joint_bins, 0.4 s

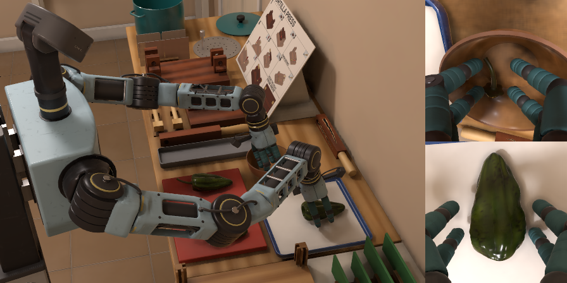R joints 64 17 -63 54 -128 72 -45, 662 -142 33, 31 6 -95, -20 -97 -12, 79, tips 18 -48 131, 19 47 131, -19 48 131, -19 -48 131. L joints 63 11 -59 54 58 -78 -61, 623 66 36, 16 -20 -97, 10 98 -19, 29, tips 19 23 131, 19 -22 131, -19 -22 132, -19 22 131. Torso joints 680. Base. Camera -51 -1146 1201, 30 73 -61, 92 -40 -3

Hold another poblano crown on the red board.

129 132 129 136 129 133 131 182 128 128 128 128 128 128 128 127 128 128 129 128 130 131 129 135 130 122 129 68 128 128 128 128 128 128 128 128 128 128 128 128 128 128 128 128
